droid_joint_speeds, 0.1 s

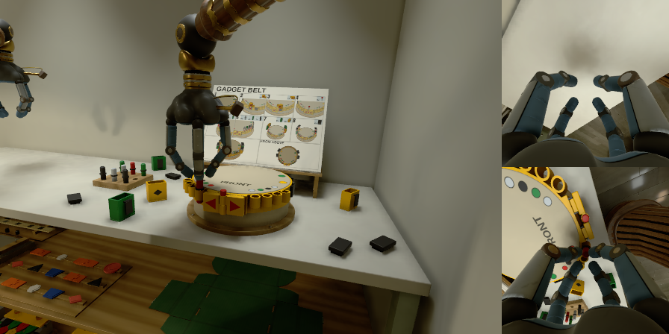R joints 81 71 -130 126 49 -74 -54, 411 -334 140, 0 -1 -100, -39 92 -2, 25, tips 0 -22 179, 22 0 178, 0 22 179, -22 0 179. L joints 12 27 20 90 -10 -115 56, 640 518 216, 0 0 -100, 0 -100 0, 50, tips 0 35 179, 34 0 178, 0 -35 179, -35 0 179. Torso joints 613. Base. Camera -138 -578 303, 95 21 -25, 23 -97 4

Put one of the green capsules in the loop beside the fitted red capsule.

[-0.35, -0.03, 0.26, 0.00, 0.24, -0.21, 0.04, 0.87, 0.000, 0.000, 0.000, 0.000, 0.000, 0.000, 0.000, 0.000, 0.000, 0.000, 0.000, 0.000, 0.00, 0.01, 0.00, -0.02, 0.00, 0.01, 0.00, 0.74, 0.000, 0.000, 0.000, 0.000, 0.000, 0.000, 0.000, 0.000, 0.000, 0.000, 0.000, 0.000, -0.001, 0.000, 0.000, 0.00]
